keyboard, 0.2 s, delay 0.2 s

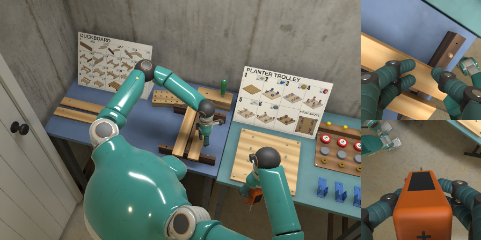R 244 1089 485, 2 100 2, 96 -3 27, 35, tips 0 -25 144, 12 27 146, -12 28 146. L 101 1355 868, 0 100 0, 17 0 -99, 20, tips 0 22 149, 12 -15 147, -12 -14 146. Base. Camera 1483, -1 81 59, 100 1 0

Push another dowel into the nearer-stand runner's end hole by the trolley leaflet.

R> x15 L> a24 f2 w47 q8 x6
